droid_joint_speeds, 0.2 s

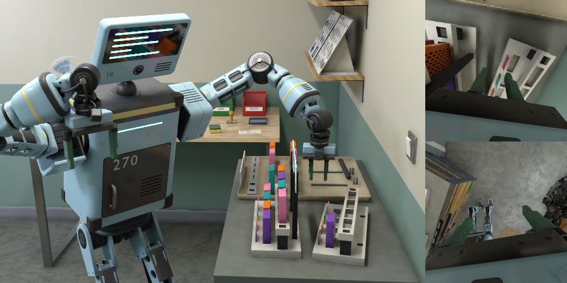R joints 134 56 -84 106 116 -115 56, 378 -298 411, 0 -1 -100, 0 -100 1, 110. L joints -19 129 -2 91 -51 55 -51, 425 542 159, 0 0 -100, 77 63 0, 38. Torso joints 491. Base. Camera 1593 -868 833, -75 60 -28, 63 78 -3

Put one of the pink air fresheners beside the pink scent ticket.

[-0.02, 0.01, -0.01, -0.04, -0.03, 0.00, -0.06, 0.00, -0.05, 0.04, 0.04, -0.02, 0.02, 0.01, 0.02, 0.65, 0.000, -0.079, 0.058, 0.06]
